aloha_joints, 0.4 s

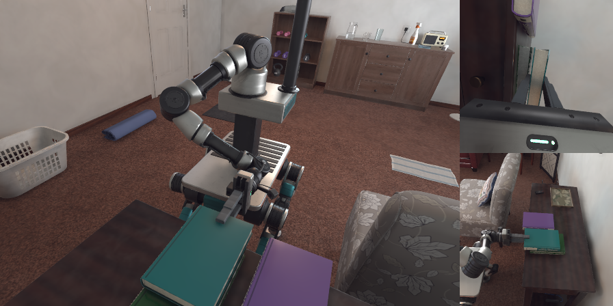R joints 32 110 46 114 145 99 -153, 560 151 756, 100 0 0, 0 0 100, 32. Torso joints 154. Camera 996 338 1267, -79 -32 -53, -41 91 6
[0.550, 1.927, 0.810, 1.982, 2.522, 1.734, -2.664, 0.25, 0.154]

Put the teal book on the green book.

[0.538, 1.946, 0.791, 1.940, 2.487, 1.742, -2.641, 0.00, 0.155]
